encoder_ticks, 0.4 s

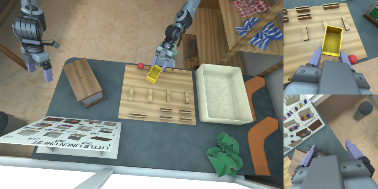R joints -21 26 -5 125 18 -84 40, 385 -375 219, 36 -31 -88, -65 -76 0, 94. L joints -7 57 -43 109 -12 -21 41, 368 224 108, 50 -41 -77, -64 -77 -1, 57. Torso joints 579. Base. Camera 792 -10 796, -36 14 -92, 20 98 7
1813,2345,1988,3468,2255,1092,2508,94,1973,2696,1561,3287,1908,1809,2513,57,579,0,0,2048

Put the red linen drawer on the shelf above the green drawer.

1812,2344,1989,3469,2254,1092,2507,94,2060,2589,1475,3305,1816,1736,2428,55,579,0,0,2048
